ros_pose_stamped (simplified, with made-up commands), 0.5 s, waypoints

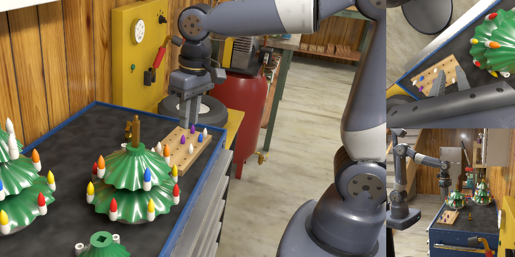R 443 81 150, 0 1 -100, 14 99 1, 24. Base. Camera 89 762 529, 40 -79 -46, -87 -49 9
pose: {position: {x: 0.4425, y: 0.0810, z: 0.1502}, orientation: {x: -0.071, y: -0.997, z: -0.004, w: 0.002}}
gripper: {position: 0.0243}
base: {forward: 0.0000, left: 0.0000, turn_left: 0.000}

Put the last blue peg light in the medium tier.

pose: {position: {x: 0.4727, y: -0.0640, z: 0.0671}, orientation: {x: -0.089, y: -0.996, z: -0.002, w: 0.002}}
base: {forward: -0.0001, left: -0.0003, turn_left: 0.000}
